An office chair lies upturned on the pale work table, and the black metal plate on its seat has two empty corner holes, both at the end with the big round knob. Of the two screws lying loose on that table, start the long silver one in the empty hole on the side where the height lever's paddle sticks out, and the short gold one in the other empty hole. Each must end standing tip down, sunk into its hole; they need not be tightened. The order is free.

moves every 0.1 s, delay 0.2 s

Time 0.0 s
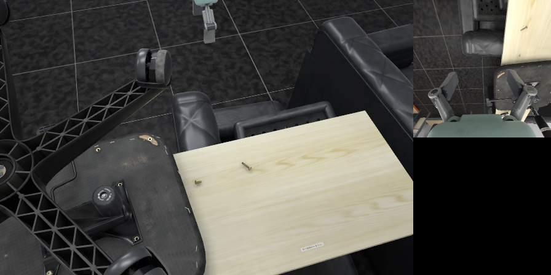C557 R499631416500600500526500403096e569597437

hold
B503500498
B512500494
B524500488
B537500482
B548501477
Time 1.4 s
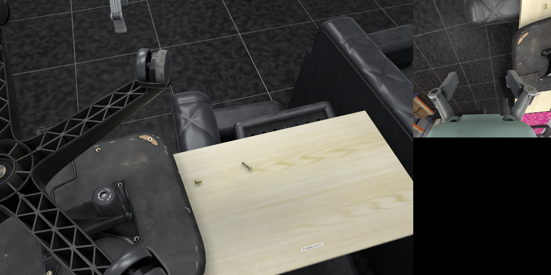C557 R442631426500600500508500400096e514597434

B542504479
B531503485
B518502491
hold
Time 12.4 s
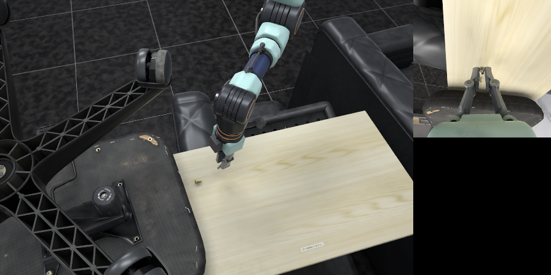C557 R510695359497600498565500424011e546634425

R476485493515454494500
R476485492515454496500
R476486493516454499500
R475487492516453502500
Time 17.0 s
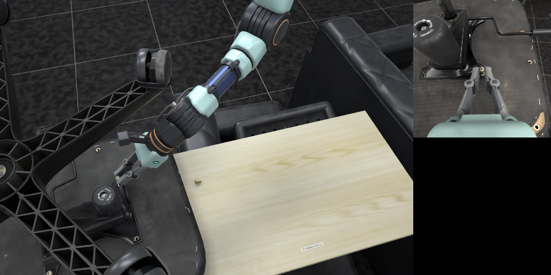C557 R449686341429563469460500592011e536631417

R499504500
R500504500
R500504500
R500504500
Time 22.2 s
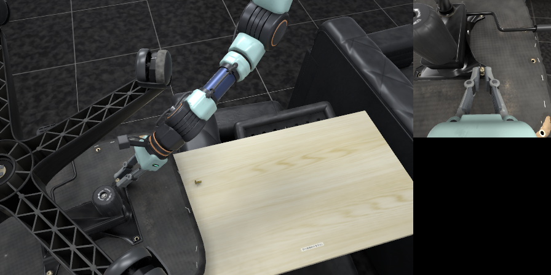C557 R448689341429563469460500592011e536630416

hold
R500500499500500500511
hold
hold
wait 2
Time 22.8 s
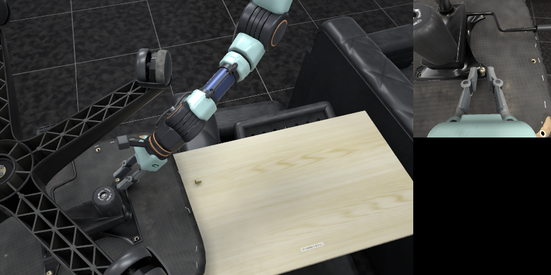C557 R448689341429563469460500592022e535630416

hold
R505493503501500499500
R512485507502501497500
R522478514503503492500
R531476519505503487500
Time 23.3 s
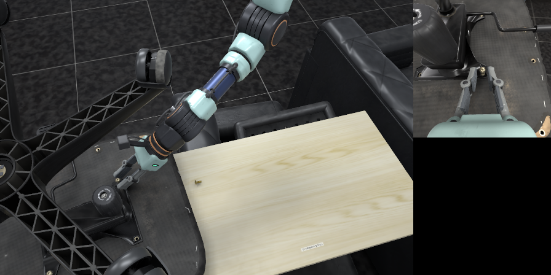C557 R449687342430564469460500592022e537631418

R543482521507504482500
R551493518509504479500
R556505512508504479500
R557515506507503480500
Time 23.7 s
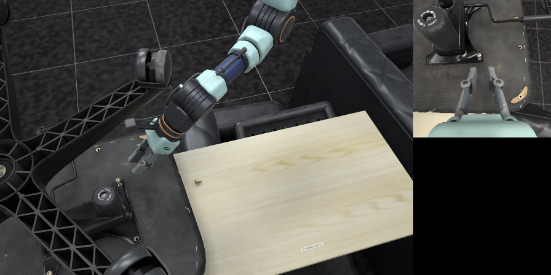C557 R461679349439576476464500593022e542633424

R557525502507503481500
R551529498506503483500
R540530497505503484500
R529527497504503486500
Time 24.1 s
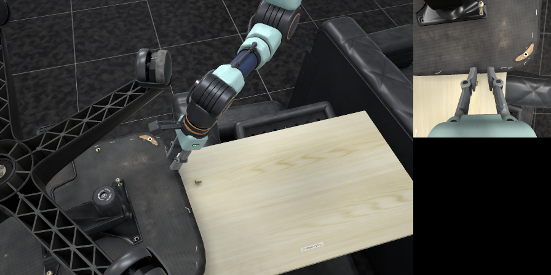C557 R484684352461591487468500595022e545634425

R516519497503502490500
R509511498502502494500
R503505499501501497500
hold
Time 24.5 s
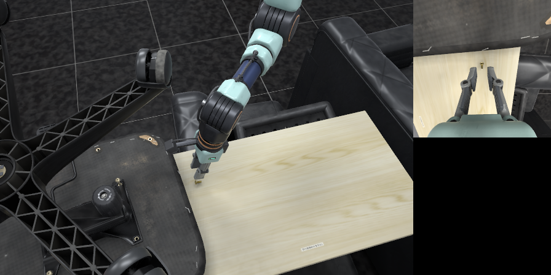C557 R496695351478597493471500596022e545633422

R500501500
hold
hold
R500504500e500505500
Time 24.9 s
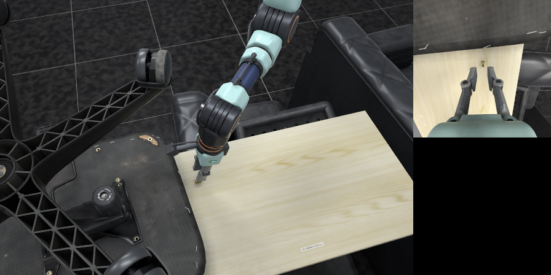C557 R497696350480598495472500596022e544633421

R500510500e500511500
R500515500e500515500
R500511500e500512500
hold
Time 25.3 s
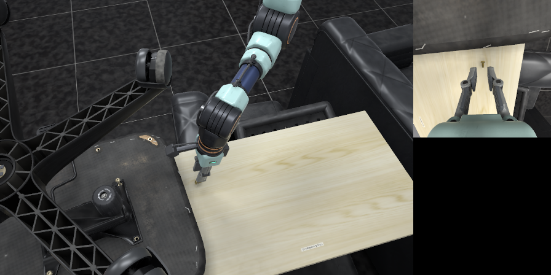C557 R497698351480598495472500596022e544635421

hold
hold
hold
hold
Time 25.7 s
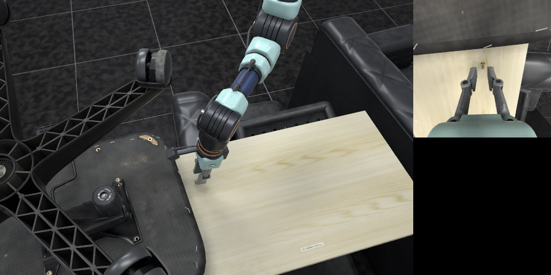C557 R497701351480598494472500596022e544638421

R497504499501500496500
R494509499502501491500
R490513498503501488500
R491515499503501487500
R492514499503501489500
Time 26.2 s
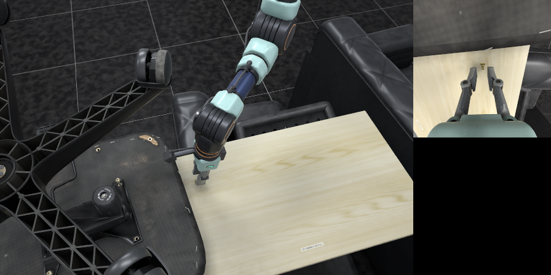C557 R495704350488599497473500596022e540636416

R494512499502501492500
R497510499501500495500
R499507500
R500503501500500499500
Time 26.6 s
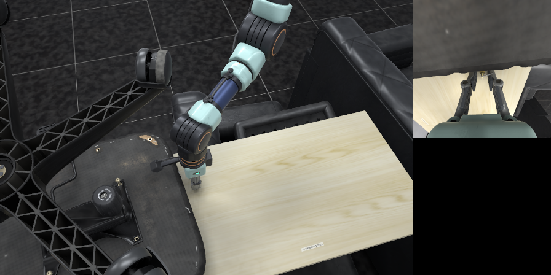C557 R493710350502600501474500597022e533633410

hold
hold
R500500500500500500478
hold
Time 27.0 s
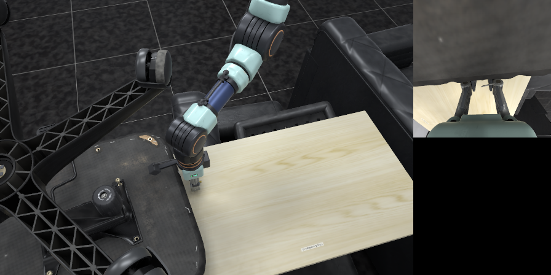C557 R492711350504600501474500597022e533633410

hold
hold
hold
hold
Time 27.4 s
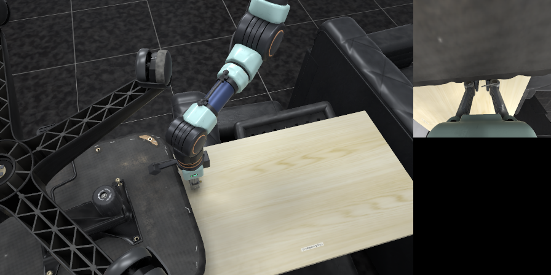C557 R492711350504600501474500597012e533633410

R502492499499499504500
R504482497498498508500
R509470493497495513500
R510461487495492517500
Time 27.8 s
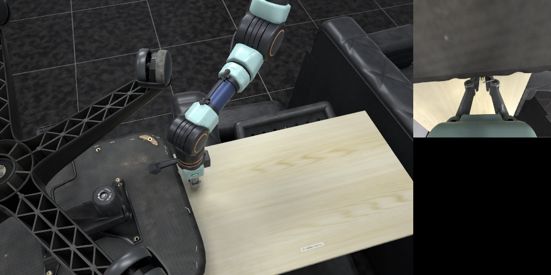C557 R493707349499600499473500596011e536634412

R506457480493490521500
R498460473492489523500
R484469466490489523500
R473479460489489523500
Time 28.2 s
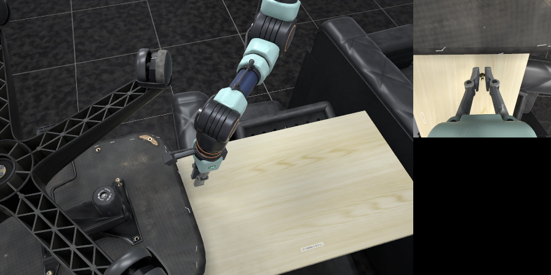C557 R496693344476597490462500593011e542637417

R464487459488489523500
R462492459487489522500
R464496462487490519500
R469499468489492516500
